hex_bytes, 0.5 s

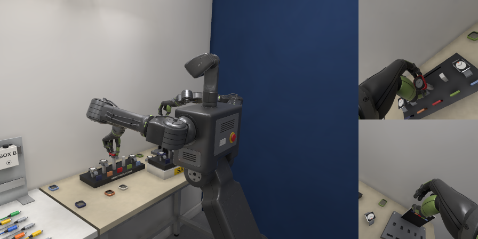R -92 370 1649, -30 93 22, -74 -37 56, 16, tips 15 31 125, 24 62 125, 6 62 125, -10 40 66, -22 39 59. L -346 529 1389, 0 100 0, 75 0 -66, 38, tips 15 -18 125, 24 -71 125, 6 -71 124, -10 -43 56, -22 -42 51. Base. Camera 657, 1 23 97, 100 -3 0

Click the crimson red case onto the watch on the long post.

801801801800800800D518008008008008008008008008008008008008008008007F57FE73A800800800C1D800800800800800800800800800800800800800800800800800800
